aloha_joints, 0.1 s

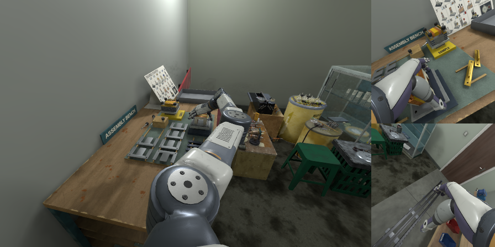R joints 96 15 -73 84 -121 94 -117, 624 1 275, 0 0 -100, 100 0 0, 96, tips 15 -12 123, 21 106 124, 4 106 125, -13 107 122, -28 104 102. L joints 78 50 94 31 -121 -63 92, 265 923 79, 7 30 -95, 91 -41 -6, 96, tips 16 14 121, 24 -128 112, 5 -104 127, -14 -118 117, -36 -117 93. Torso joints 672. Base. Head 83 31. Camera 61 89 556, 10 85 -52, 99 -12 0
[1.367, 0.868, 1.643, 0.534, -2.111, -1.106, 1.598, 1.00, 0.016, 0.014, 0.121, 0.024, -0.128, 0.112, 0.005, -0.104, 0.127, -0.014, -0.118, 0.117, -0.036, -0.117, 0.093, 1.678, 0.254, -1.271, 1.459, -2.105, 1.645, -2.037, 1.00, 0.015, -0.012, 0.123, 0.021, 0.106, 0.124, 0.004, 0.106, 0.125, -0.013, 0.107, 0.122, -0.028, 0.104, 0.102, 0.672, 0.000, 0.000, 0.000, 1.450, 0.549]

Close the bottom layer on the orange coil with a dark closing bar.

[1.368, 0.868, 1.642, 0.534, -2.110, -1.106, 1.599, 1.00, 0.016, 0.009, 0.123, 0.023, -0.128, 0.112, 0.005, -0.097, 0.128, -0.013, -0.118, 0.117, -0.037, -0.117, 0.092, 1.678, 0.255, -1.271, 1.460, -2.105, 1.645, -2.037, 1.00, 0.015, -0.012, 0.123, 0.021, 0.106, 0.124, 0.004, 0.106, 0.125, -0.013, 0.107, 0.122, -0.028, 0.104, 0.102, 0.672, 0.000, 0.000, 0.000, 1.449, 0.549]
